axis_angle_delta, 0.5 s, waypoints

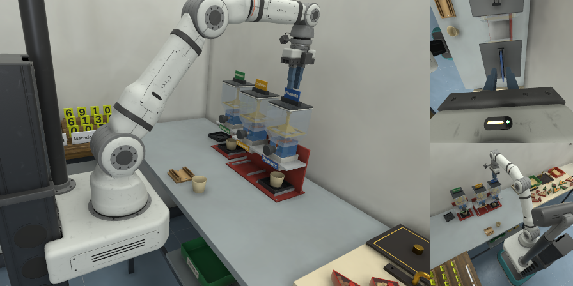R 667 10 410, 0 0 -100, 100 0 0, 20. Base. Camera -104 -694 585, 51 77 -38, 85 -52 7

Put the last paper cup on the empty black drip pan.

position: -7.2 -5.6 1.2; rotation: 0.00 -0.01 -1.00 8.3
base: 0.0 0.0 0.0
